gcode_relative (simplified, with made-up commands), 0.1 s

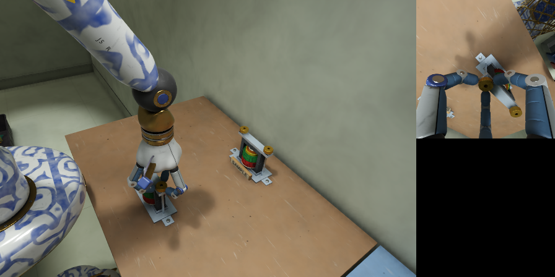R 370 -111 950, -1 -1 -100, -33 94 -1, 30, tips 0 -23 132, 20 12 132, -20 11 132. Base. Camera 216 -487 1430, 45 63 -64, 84 -54 6

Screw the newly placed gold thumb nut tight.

G91 G1 X-0.6 Y0.8 Z-0.2 A0.0 B0.0 C0.0 S20.2
M100 (middle) 1.0 -0.3 0.0
